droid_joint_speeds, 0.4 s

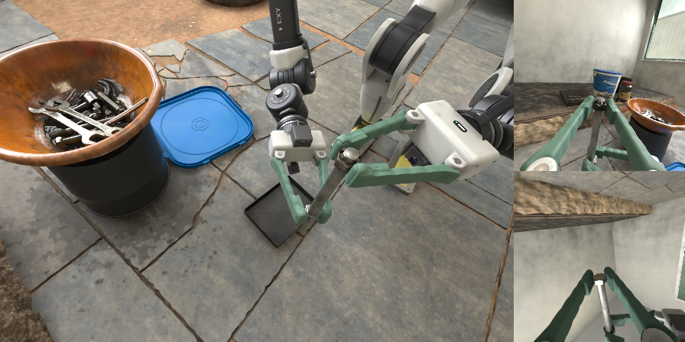R joints 67 21 -101 58 59 19 56, 588 -51 379, 72 69 4, -69 72 -1, 21. L joints 64 20 -91 93 54 -5 -156, 581 -45 520, 83 -55 3, -55 -84 -1, 23. Torso joints 127. Camera 792 -37 747, -47 -29 -83, -62 78 8

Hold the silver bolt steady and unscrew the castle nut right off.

[0.00, 0.00, 0.00, 0.00, 0.00, 0.00, 0.00, 1.00, 0.00, 0.00, 0.00, 0.00, 0.00, 0.00, 0.00, 1.00, 0.000]
